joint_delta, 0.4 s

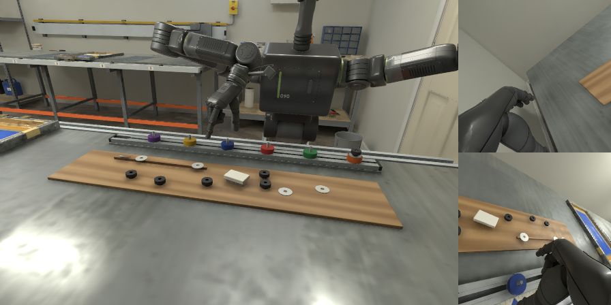R joints 132 46 -107 126 -106 98 -64, 479 -210 70, 0 0 -100, 78 -63 0, 60, tips 15 -3 125, 15 100 125, 6 43 74, -10 40 66, -21 40 59. L joints 136 60 -69 85 86 -106 24, 504 384 332, 0 -1 -100, -100 0 0, 96, tips 15 12 123, 21 -106 124, 4 -106 125, -13 -107 122, -28 -104 102. Torso joints 131. Base. Camera 1186 -51 337, -89 -17 -42, -20 98 2

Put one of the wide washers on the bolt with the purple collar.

R493606470422436433335475t501519483i500482488m500500500r500500500l500500499 L496501499502500503500500 T502 B500500500
